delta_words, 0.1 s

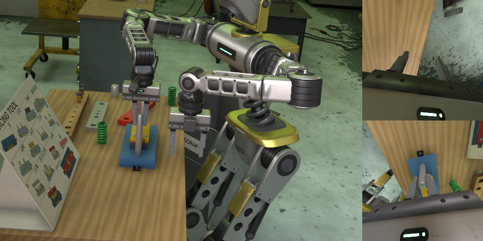R -75 687 1625, 0 100 0, -100 0 -1, 20. L 67 692 1443, 0 100 0, 100 0 0, 68. Base. Camera 833, 3 38 92, 100 -7 0

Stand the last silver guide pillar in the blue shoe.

R down 7 close 10 L right 0 tipaway 0 B500500500
